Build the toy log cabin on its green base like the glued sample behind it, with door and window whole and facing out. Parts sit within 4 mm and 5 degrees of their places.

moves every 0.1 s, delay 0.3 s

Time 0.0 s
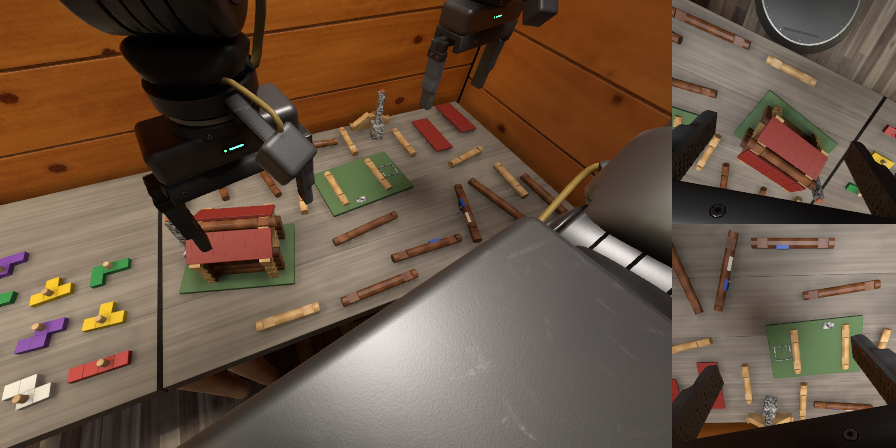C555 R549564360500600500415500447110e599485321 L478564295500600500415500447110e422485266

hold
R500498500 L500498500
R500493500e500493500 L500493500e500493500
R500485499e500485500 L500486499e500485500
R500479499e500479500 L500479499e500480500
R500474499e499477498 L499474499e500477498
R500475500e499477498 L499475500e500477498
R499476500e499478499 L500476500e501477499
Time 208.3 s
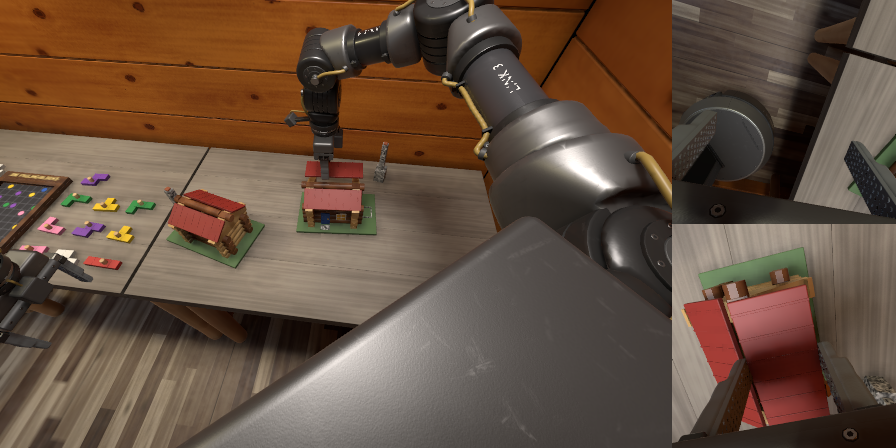C555 R494636390500600500504500600057e543540364 L376628289500600500509500600110e356536237

R506500486500499500500 B516500497
R506499486 B515500497
R506500488 B514500498
R504500488 B513500498
R504500489500499500500 B512500498
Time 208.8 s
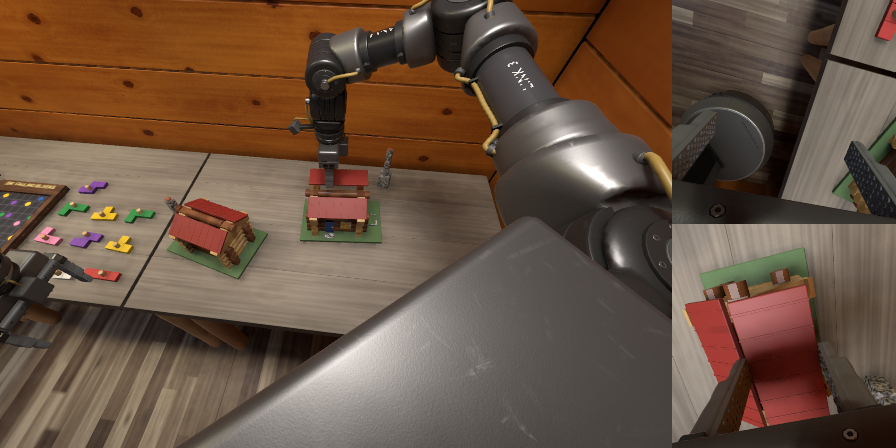C555 R497635382500600500503500600057e549539365 L376627289500600500509500600110e356536237

R503500491 B510500499
R503499492 L500500499 B509500499
R502499493 B507500499
R502499494 B506500499
L500499499 B504500500
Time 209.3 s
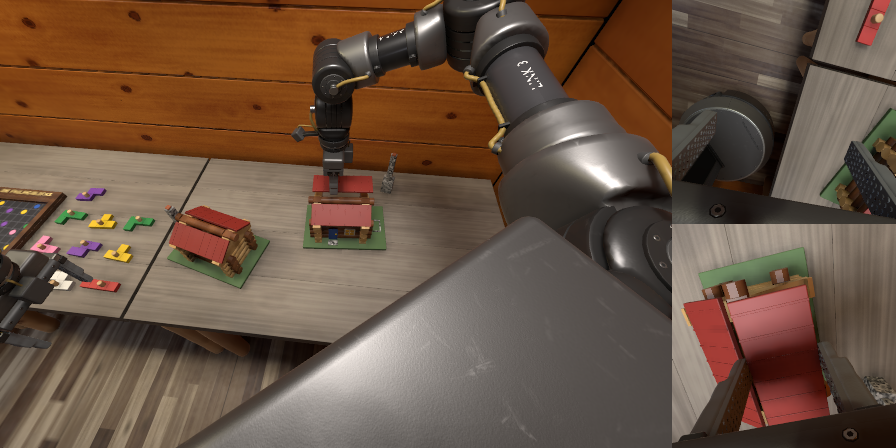C555 R499636376500600500502500600057e553539364 L376628289500600500509500600110e356536237

R500500498 L499499498
hold
hold
hold
hold
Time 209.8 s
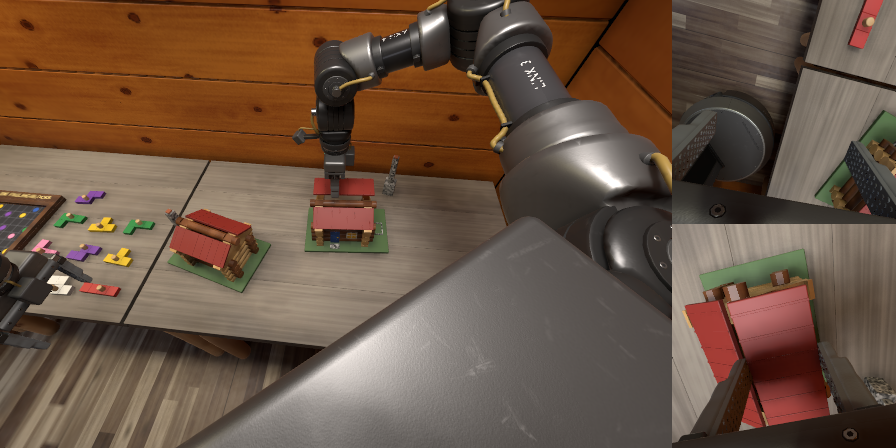C555 R500636374500600500502500600057e554539364 L376627289500600500509500600110e356536236

hold
R500500501494500500500
R500501501488500500500
R500504503481500500500
R500507505475500500500
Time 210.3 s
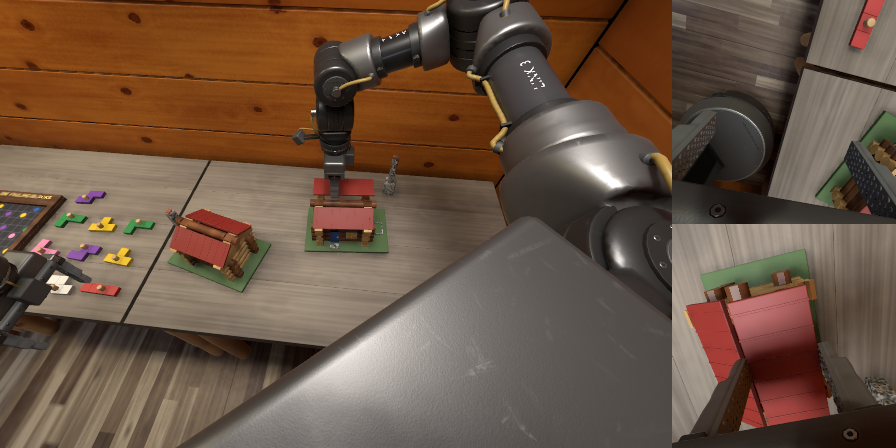C555 R500636374500600500502500600057e554539365 L376627289500600500509500600110e356536236

R500508505473500501500
R499507503476500501500
R499504501482501500500
R498501500489501500500
hold
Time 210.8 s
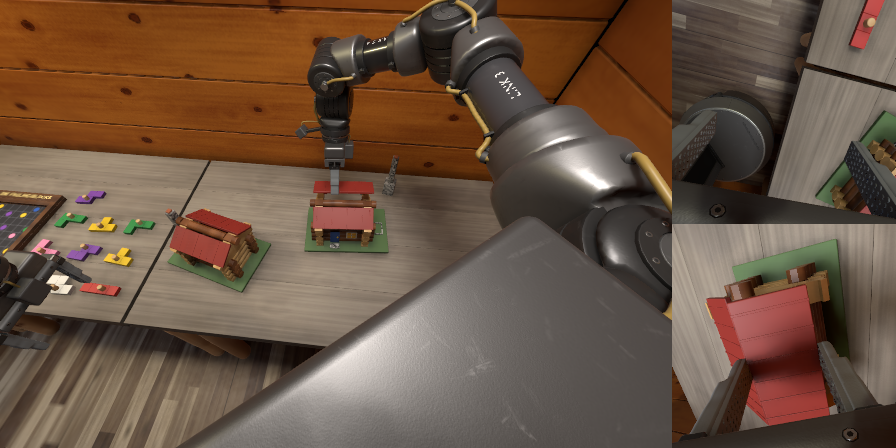C555 R500638376500593464502536593057e544545365 L376627289500600500509500600110e355536236

hold
hold
hold
hold
R498500499500499500500 B501500499
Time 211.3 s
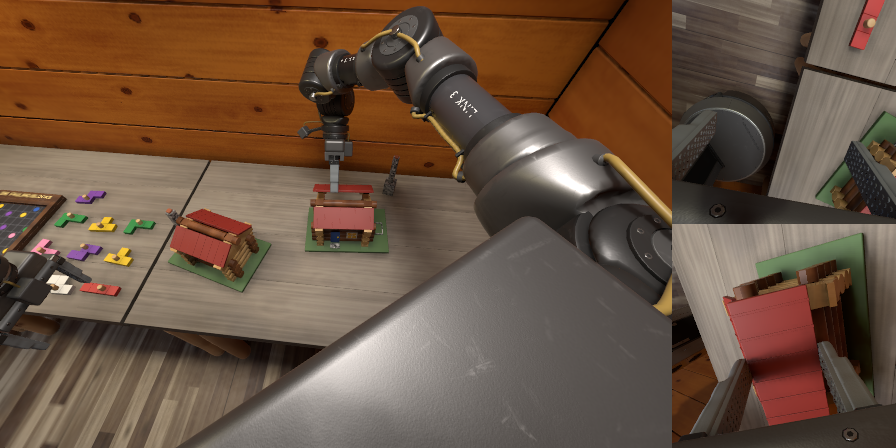C555 R499639376499585447502553585057e530551363 L376627289500600500509500600110e356536236

R498500498 L501500501 B502500497
R499500497 L502500503500501500500 B503500494
R500500497 L503500505 B504500491
R499500496499499501500 L503499506500501500500 B505500489
R496500494 L503499506500501500500 B506500487
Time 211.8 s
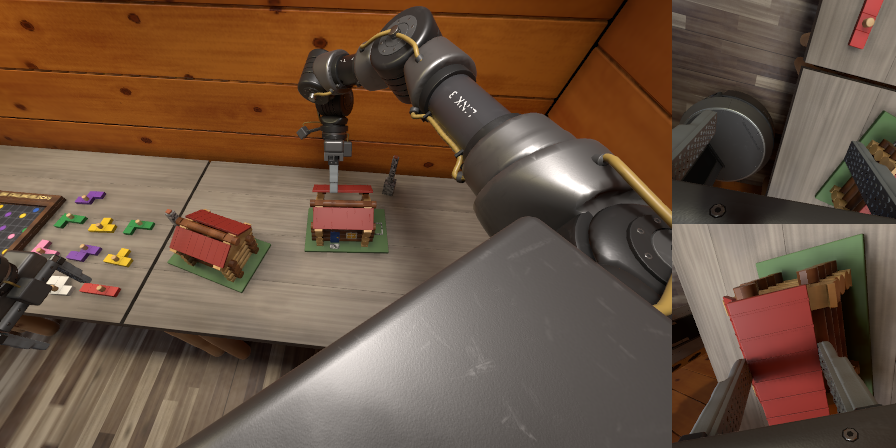C555 R499639376499585448501552585057e530551363 L376627289500600500509500600110e356536237

R493500493500498500500 L502500504500501500500 B508500485
R491499492500497500500 L502501503500501500500 B509500484
R490500491500497500500 L502500504 B510500482
R489500490500497500500 L502500504500501500500 B510500480
R489500489500497500500 L502500504 B511500479
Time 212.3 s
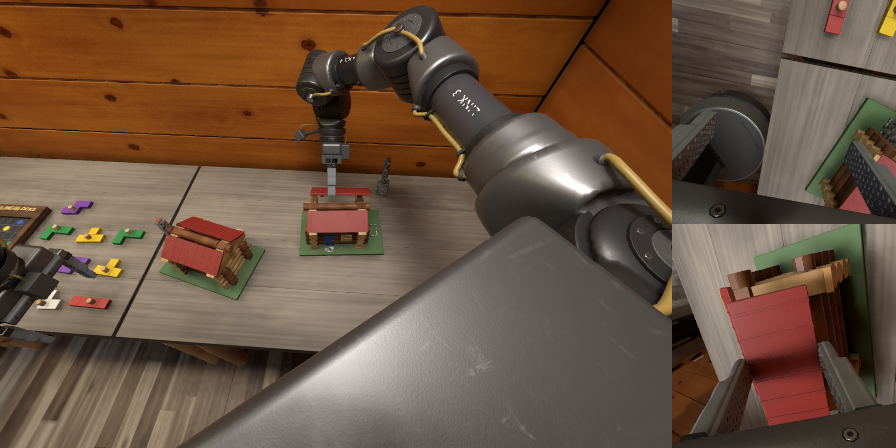C555 R497639373500585447500553585057e530550363 L377627292500600500511500599110e356536239

R487500488500496500500 L502500503 B511500478
R486500487500496500500 L502499502 B512500477
R485500486500496500500 L501500502500501500500 B512500476
R484499486500496500500 B512500476
R484499486500495500500 L501500501 B512500476
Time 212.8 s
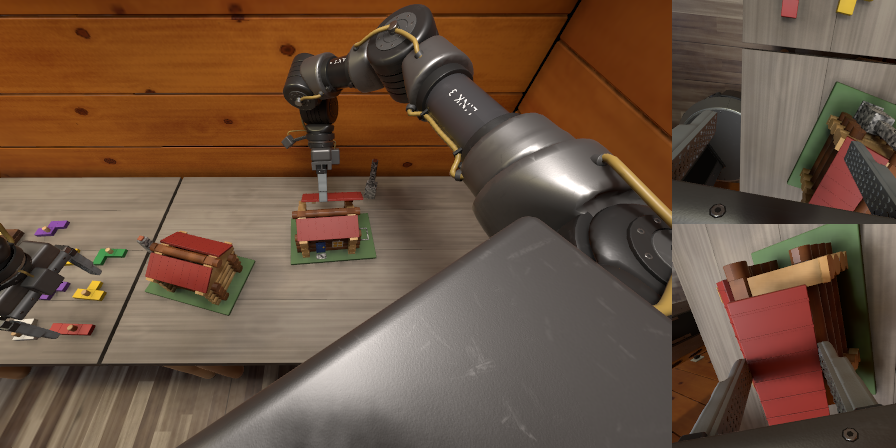C555 R491639367503585447494553585057e527550362 L378627293500600500512500599110e357536241

R484500486500495500500 B512500477
R484500485500496500500 B513500476
R484500485500496500500 B512500477
R485500486500496500500 B511500478
R485500486500495500500 L500500499 B511500479
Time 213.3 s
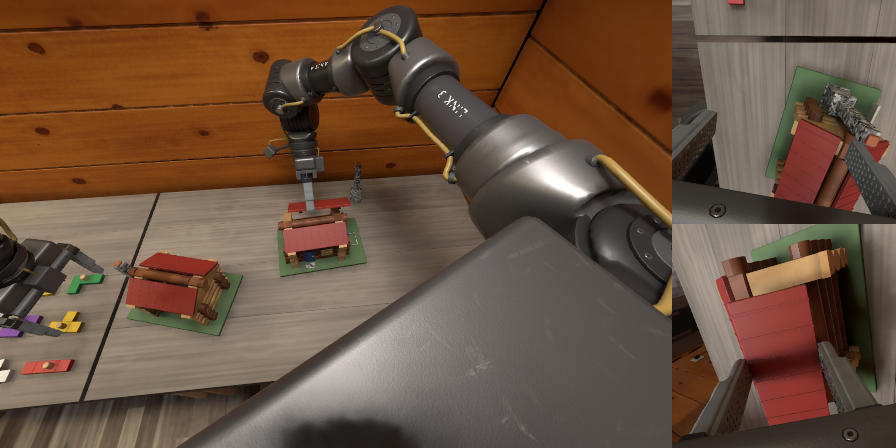C555 R483639360508585448487553584057e521550360 L378627294500600500513500599110e358536242

R486499486500495500500 L499499497 B510500480
R486499486500496500500 L498500496500499500500 B510500482
R487499488500497500500 L498500496 B509500484
R487500489500496500500 L498500496500499500500 B508500486
R489500490500497500500 L498499497 B506500487
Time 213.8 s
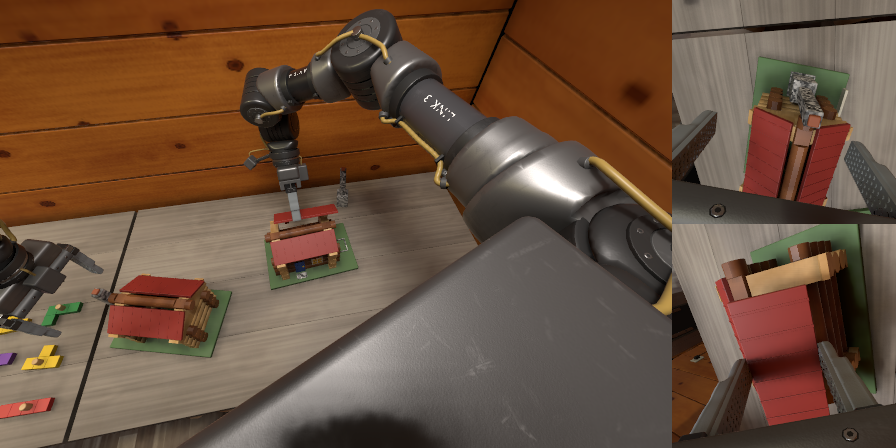C555 R474639352512585449480553583057e513550357 L378627294500600500513500599110e358536241

R490499491500497500500 L498499496500499500500 B505500490
R492499493500498500500 L499499495 B504500492
R492499494500498500500 L498500494500499500500 B503500495
R494500496500498500500 L497500495500499500500 B502500497
R495500497 L497500495500499500500
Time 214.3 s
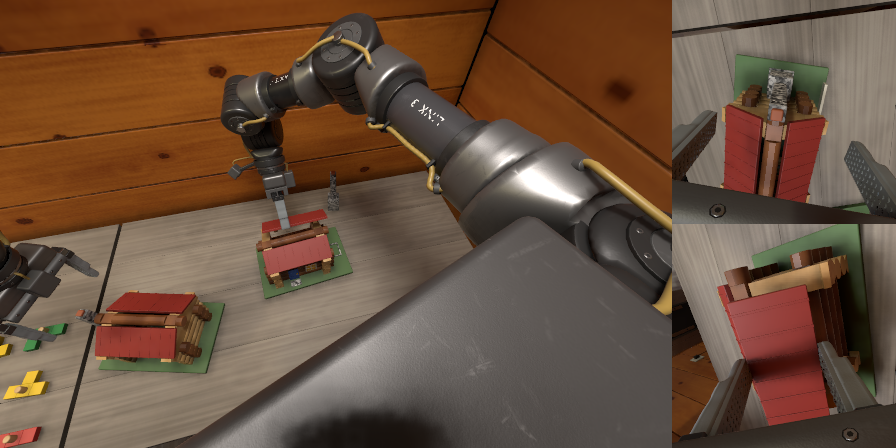C555 R468639347515585449475553581057e507550353 L377627292500600500512500599110e357536239

R496500498500499500500 L498500495500499500500
R497499499 L498499496500499500500
L499499498
hold
hold
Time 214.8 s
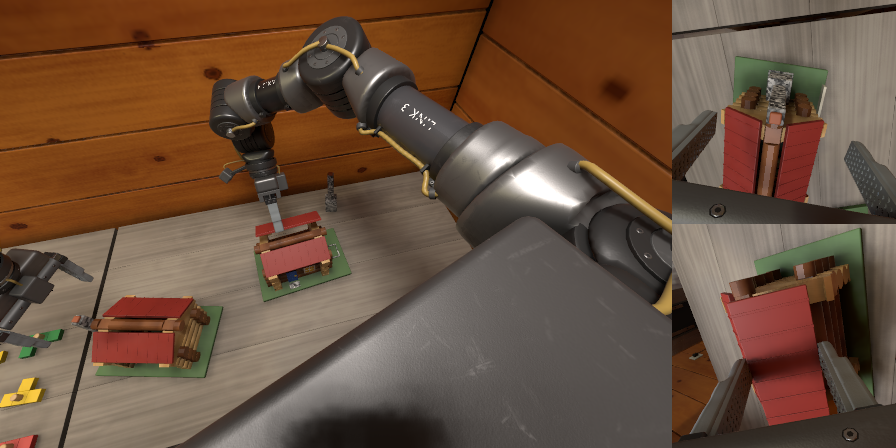C555 R465639345517585450473553580057e503550351 L376628289500600500510500600110e356536237

R500510500497500499500
R500519500494500498500
R500517500
R499509500
R500505500
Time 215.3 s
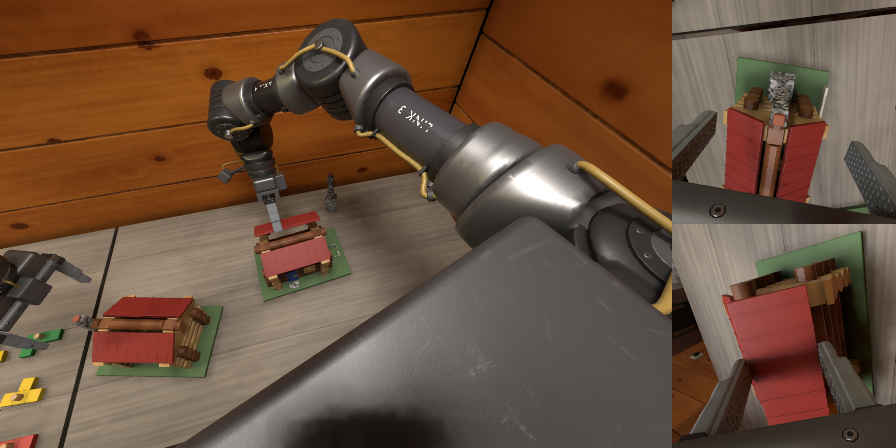C555 R464641345517584448473555579057e500552350 L375627289500600500509500600110e355536236

R502505500
R501504500
R500502500
hold
R500501499
